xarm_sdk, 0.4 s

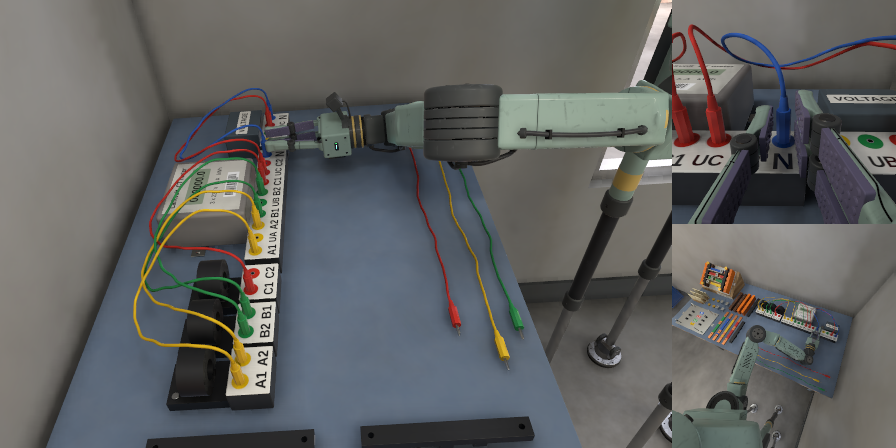R 718 -464 70, 93 -37 -5, -37 -93 0, 18. Base. Camera 924 365 617, -26 -69 -68, -91 41 -6
arm.set_servo_cartesian([718.2, -464.1, 69.7, 176.8, -86.9, -18.8])
arm.set_gripper_position(126)
base.move(0.0, 0.0, 0.0)

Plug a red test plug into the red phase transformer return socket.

arm.set_servo_cartesian([691.2, -445.2, 121.2, 145.7, -84.3, 2.5])
base.move(-0.1, 0.2, 0.0)
